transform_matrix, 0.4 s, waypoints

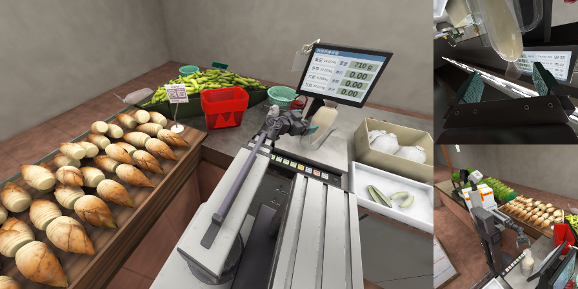R -83 -580 288, -64 -76 -11, 75 -65 9, 94. Base. Head -62 46. Camera -7 98 721, 33 -62 -71, -88 -47 0
matrix: 0.142 0.751 -0.645 -0.083 0.024 -0.654 -0.756 -0.580 -0.990 0.092 -0.111 0.288; gripper: 0.094
base: 0.000 0.000 0.000
head: -1.086 0.796

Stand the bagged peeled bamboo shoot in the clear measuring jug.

done
